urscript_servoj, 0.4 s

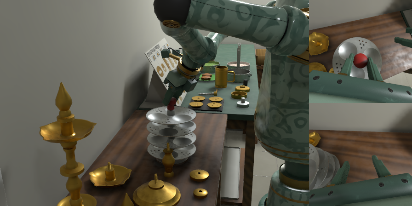R joints 85 55 -105 130 50 -70 -86, 454 -170 166, 60 22 -77, 34 -94 0, 60. L joints 114 22 -122 128 70 -64 -70, 416 28 213, 46 -27 -85, -49 -87 1, 34. Torso joints 387. Base. Camera 186 1117 593, 24 -91 -33, -97 -24 -4
servoj([1.4792, 0.9627, -1.8370, 2.2773, 0.8727, -1.2247, -1.5063]) # right
rq_move(115) # right
servoj([1.9952, 0.3818, -2.1251, 2.2280, 1.2202, -1.1211, -1.2262]) # left
rq_move(176) # left
set_torso([0.387])
set_base([0.000, 0.000, 0.0000])

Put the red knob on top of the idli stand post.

servoj([1.4794, 0.9636, -1.8369, 2.2782, 0.8727, -1.2247, -1.5064]) # right
servoj([1.9919, 0.3809, -2.1264, 2.2277, 1.2159, -1.1223, -1.2235]) # left
rq_move(134) # left
